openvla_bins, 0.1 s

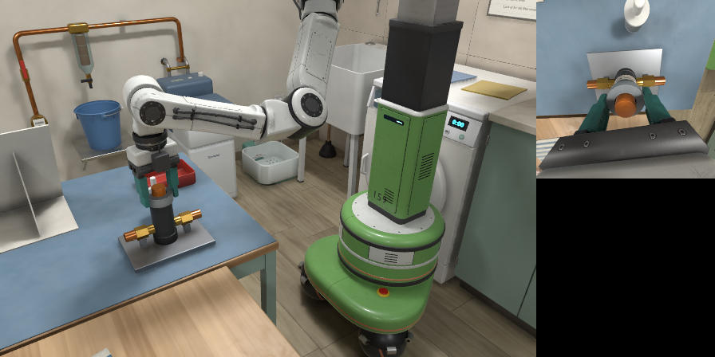R -241 37 940, 1 88 48, 77 -31 55, 58. Camera 1415, -1 -88 -48

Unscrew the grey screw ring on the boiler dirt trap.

128 128 128 128 119 123 198
